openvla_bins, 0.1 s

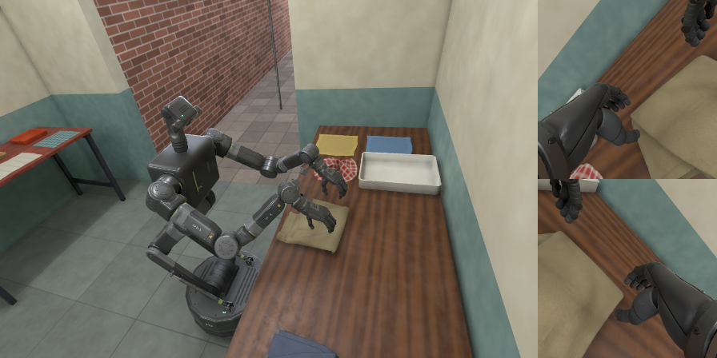R 212 192 1180, 19 81 55, 97 -6 -24, 54, tips 15 12 125, 21 81 125, 4 81 125, -13 82 121, -28 84 109. L 294 71 1328, 19 81 56, -83 -17 53, 53, tips 15 -13 125, 21 -81 125, 4 -81 125, -13 -81 122, -27 -84 110. Base. Camera 986, -13 -80 -58

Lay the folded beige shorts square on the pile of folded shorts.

134 133 132 132 129 137 143 128 128 128 128 128 128 128 128 128 128 128 128 128 128 128 134 134 130 129 120 131 141 128 128 128 128 128 128 128 128 128 128 128 128 128 128 128 128 128 128
